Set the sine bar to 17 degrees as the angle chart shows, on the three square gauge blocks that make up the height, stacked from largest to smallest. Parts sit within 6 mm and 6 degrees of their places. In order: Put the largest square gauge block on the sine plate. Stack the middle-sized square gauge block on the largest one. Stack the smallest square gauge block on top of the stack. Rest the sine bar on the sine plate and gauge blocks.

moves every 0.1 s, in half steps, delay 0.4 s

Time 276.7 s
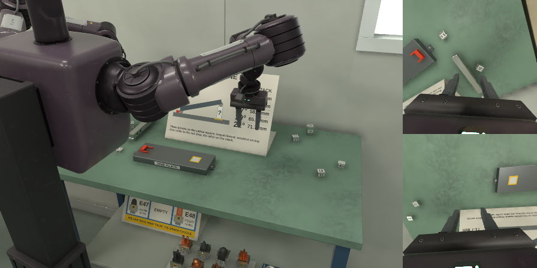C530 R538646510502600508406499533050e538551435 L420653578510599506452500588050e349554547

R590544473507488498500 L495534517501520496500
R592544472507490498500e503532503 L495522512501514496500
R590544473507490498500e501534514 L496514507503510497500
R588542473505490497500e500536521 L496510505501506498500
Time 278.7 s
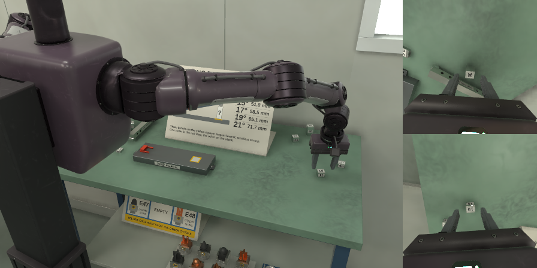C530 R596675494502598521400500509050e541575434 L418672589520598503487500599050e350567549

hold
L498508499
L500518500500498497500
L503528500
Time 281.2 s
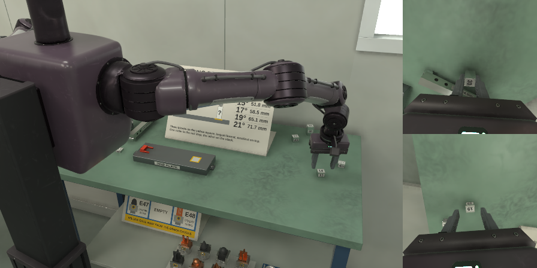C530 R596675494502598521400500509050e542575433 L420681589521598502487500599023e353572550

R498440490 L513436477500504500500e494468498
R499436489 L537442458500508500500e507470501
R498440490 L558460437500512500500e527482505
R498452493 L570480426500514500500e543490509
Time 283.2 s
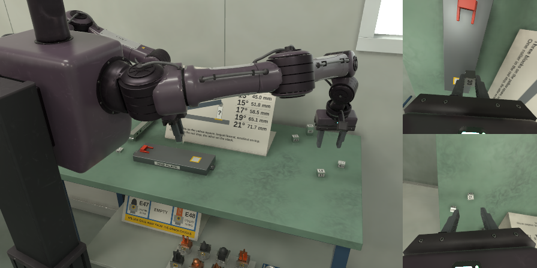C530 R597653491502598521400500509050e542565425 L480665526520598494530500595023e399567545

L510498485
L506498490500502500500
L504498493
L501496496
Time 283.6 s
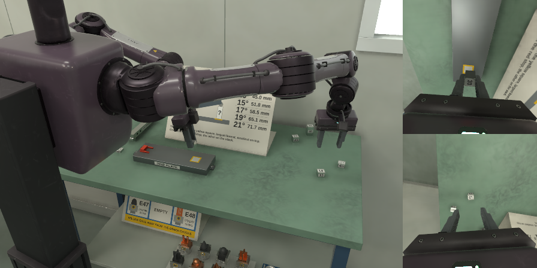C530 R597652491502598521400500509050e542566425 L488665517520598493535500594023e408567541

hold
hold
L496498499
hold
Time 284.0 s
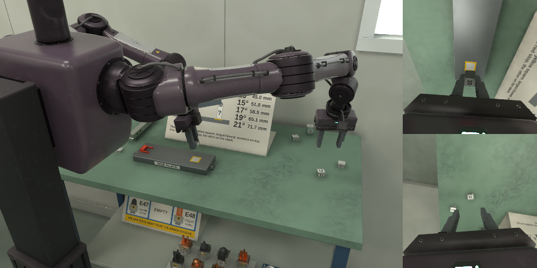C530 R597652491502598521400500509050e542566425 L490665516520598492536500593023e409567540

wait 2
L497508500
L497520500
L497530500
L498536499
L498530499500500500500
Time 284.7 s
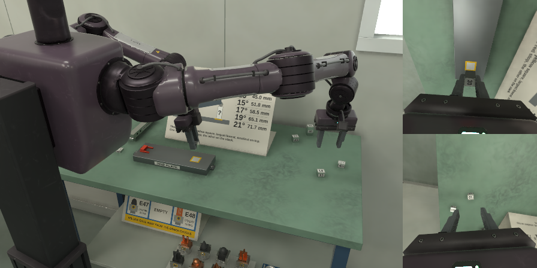C530 R597652491502598521400500509050e542566425 L490665516520598492536500593023e410568540

L496520499
L496510499
L496508499500500500527
L497504500
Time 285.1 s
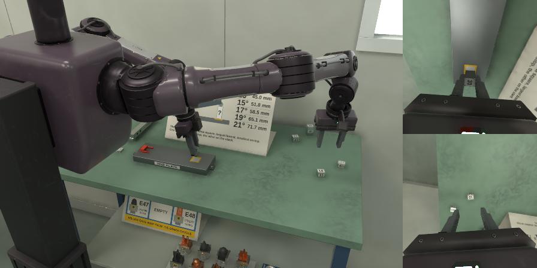C530 R597652491502598521400500509050e542566425 L490672516520598492536500593023e411573539

hold
hold
hold
hold
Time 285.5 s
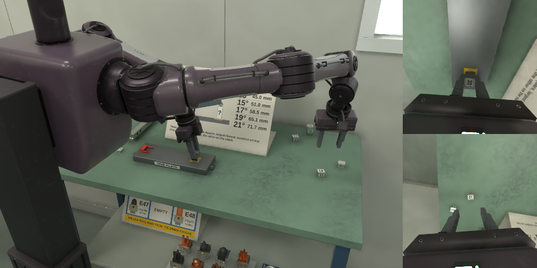C530 R597652491502598521400500509050e542566425 L490675516519598492536500593023e411574539

hold
hold
hold
hold
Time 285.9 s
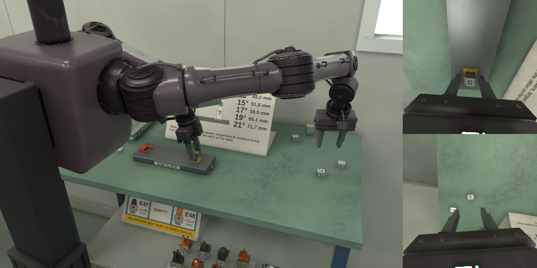C530 R597652491502598521400500509050e542566425 L490675516519598492536500593050e411574539

R497508500 L496488499e507486498
R496522502 L489474501e497478503
R495540503 L469464508
R495554506 L447462515
R495560509 L426462523
R493556508 L411464528
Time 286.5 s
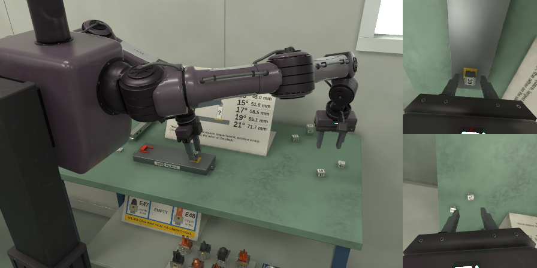C530 R597655491502598521400500509050e542566426 L489673516519598492536500593050e411571539

R493544505 L408466528e417470528
R496532502 L408468526
R497520500 L408468526
R497514500 L408468526
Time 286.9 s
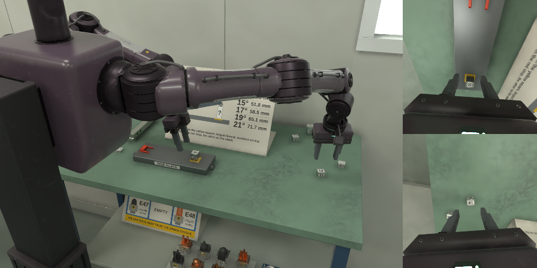C530 R596668493502598520400500509050e542572431 L475665521520598493536500593050e396565547

R496508502 L417472525e421478502
R494504500 L428478522
R498502499 L446482516
L460486512
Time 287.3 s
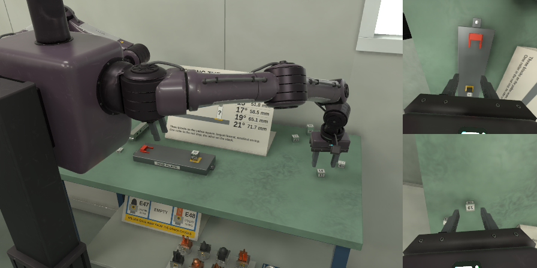C530 R596674494502598521400500509050e542576433 L455657527520598493536500593050e375560550

L472490507
R496498499 L480494504
L486496504
L489496501
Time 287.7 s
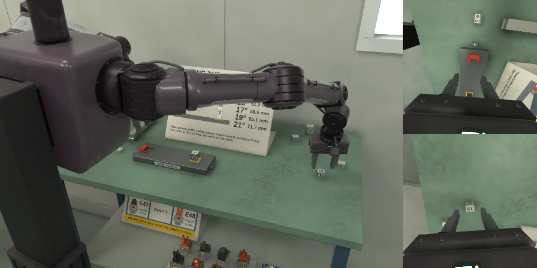C530 R596675494502598521400500509050e541577434 L443653531520598492536500593050e361557550

hold
L496498499
hold
hold
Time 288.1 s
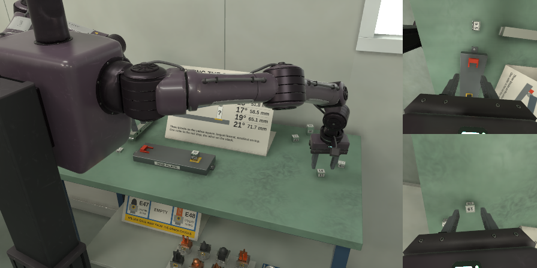C530 R596675494502598521400500509050e541577434 L440652532519598492536500593050e358557549

R496504499 L497500500
R496514502
R495524506501502498500
R496530507501502498460
R497526503500500500460
R497518503500500500460
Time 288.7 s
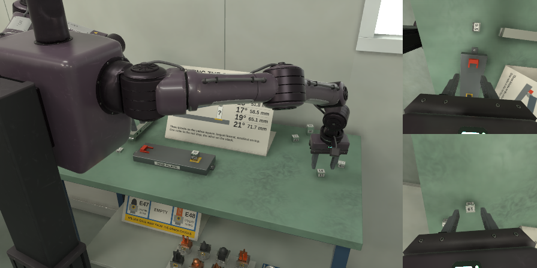C530 R596676494502598521400500509050e541577434 L439652532519598492536500593050e358557549

hold
R496498499501500498460
R494496498500500500468
R496498499500500500500
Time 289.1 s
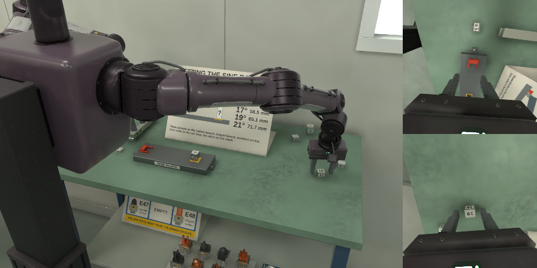C530 R596683496502598521400500510050e540582438 L439652532519598492536500593050e358557549

R496498499
hold
hold
hold
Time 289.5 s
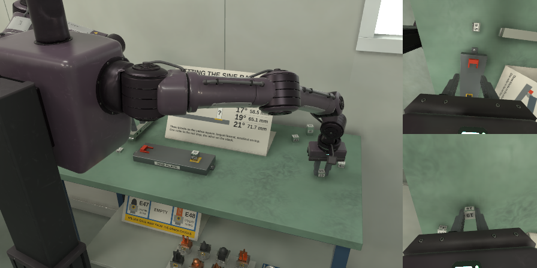C530 R596683496502598521401500510023e540582438 L439652532519598492536500593050e358557549

R489488501
R476480503500502500500
R452476506500504500500
R428474512500504500500e509476463
R410474514500506500500e506478460
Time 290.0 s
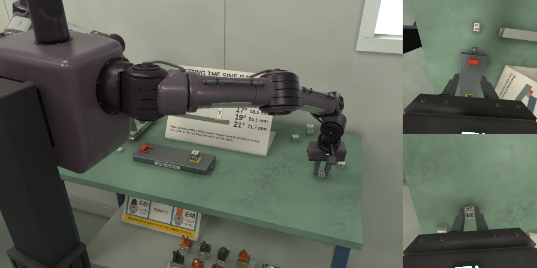C530 R596683496502598521401500510023e540581437 L439652532519598492536500593050e358557549

R399474518500506500500e503486466
R395476519500506500500e503486479
R395478519499508502500
R396480518499508502500
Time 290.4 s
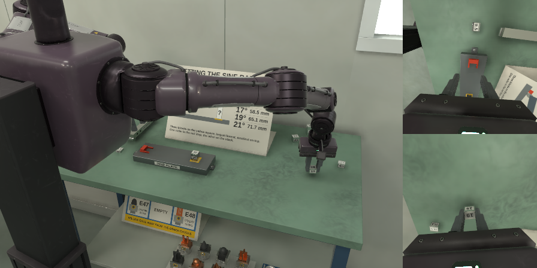C530 R587679498503598521401500512023e542577430 L440652532519598492536500593050e357557549

R395478519502506501500
R395478519502506501500
R396478518500508500500
R396476518500508500500e499494531
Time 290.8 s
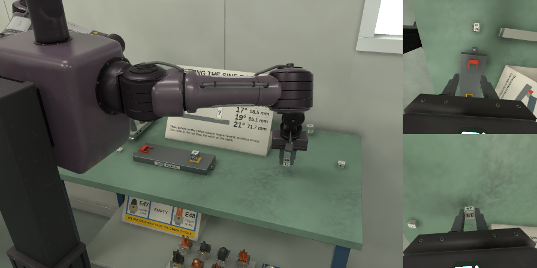C530 R562674502505598520402501519023e543574422 L439652532519598492536500593050e358557549

R395478519499506502500e498494541
R395478519499506502500e496496550
R395478519500506500500e496496555
R398478519500508500500e490498563
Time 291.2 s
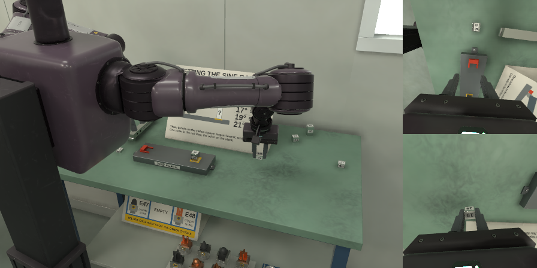C530 R539670507506598521403500525023e543573424 L439652532519598492536500593050e358557549

R399478518500508500500e485498569
R403480516500506500500e483498571
R413480514500506500500e479500567
R431484511e482498556
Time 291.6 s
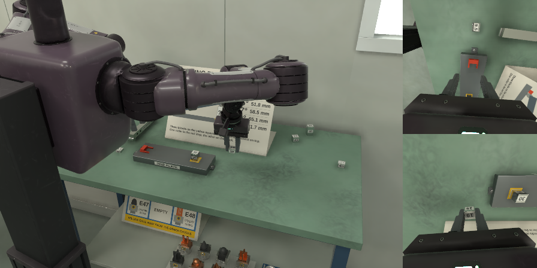C530 R517665511506598520404500529023e541572436 L439653532519598492536500593050e358557549

R452490509499504502500e483496544
R469492505
R477494501
R484496500
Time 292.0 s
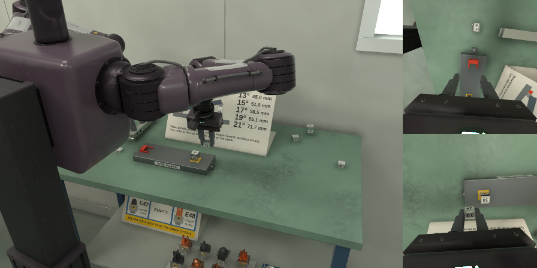C530 R497661515507598520406500534023e537572449 L439652532519598492536500593050e358557549

R491498498
R496498499
hold
R498498499
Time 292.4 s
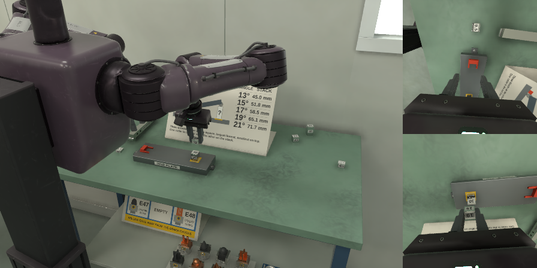C530 R491660516507598519407500536023e535571453 L439652532519598492536500593050e358557549

hold
hold
hold
hold
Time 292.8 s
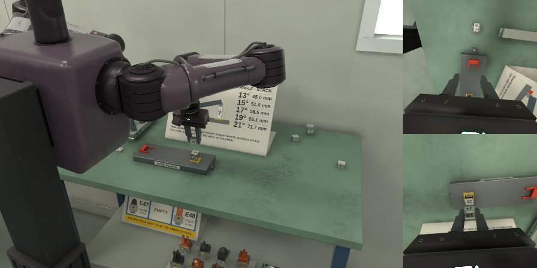C530 R489660517507598519406500535023e535571454 L439652532519598492536500593050e358557549

R500498497
R501500496
hold
R500498497501502498500
hold
R498500499
R498508499
R500518500
R501528498
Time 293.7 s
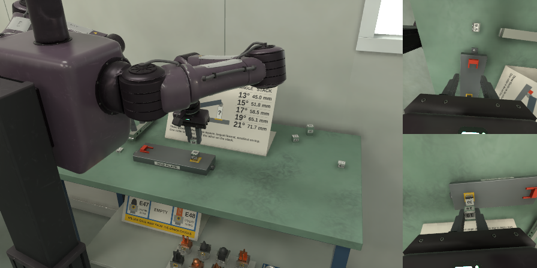C530 R490660516508598519407500536023e535572454 L439652532519598492536500593050e358557549

R500534497
R500528497
R498518499
R498512499
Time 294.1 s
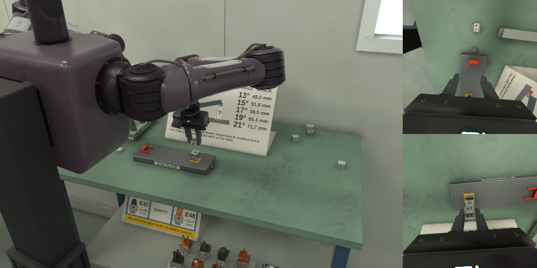C530 R490663517508598519407500536023e535574455 L439652532519598492536500593050e358557549

R498508499502500501527
hold
R500500497500500500500
hold
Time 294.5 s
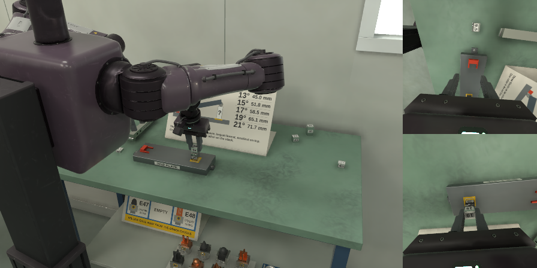C530 R490669517508598519407500536023e534577455 L439652532519598492536500593050e358557549

hold
hold
hold
hold
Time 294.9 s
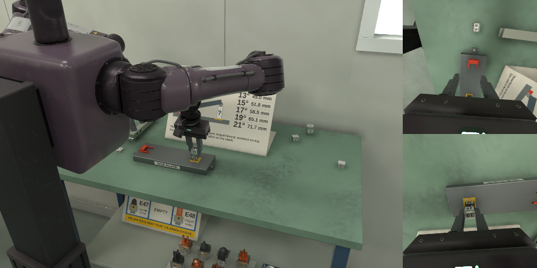C530 R490670517507598520407500536023e535577455 L439652532519598492536500593050e358557549

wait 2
R498486499 L490506502
R501470496 L481516507
R518456486 L465530512
R540450476e521470455 L452544519502498501500e466518497
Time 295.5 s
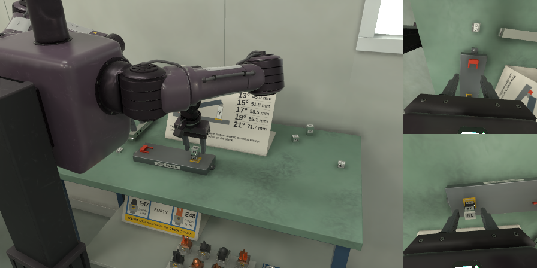C530 R490670517508598520407500536050e535577455 L439652532519598492536500593050e358557549

R564458461e530472430 L443556525e457522494
R580470451e527480412 L438560528501498498500
R589478448 L441558525e445544486
R587480449 L448550523500498500500
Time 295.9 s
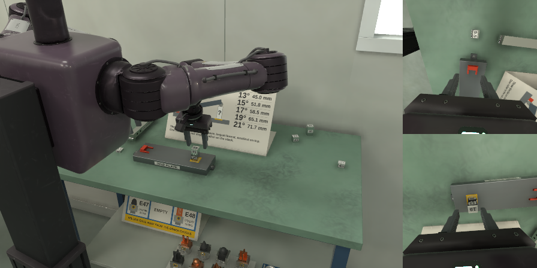C530 R493663515507598520407500536050e536574452 L434658535519598492536500593050e354559549

R583482451 L459538517
R574484456 L471526512502498501500
R556486467 L481518507
R540490476 L485512505e490516496
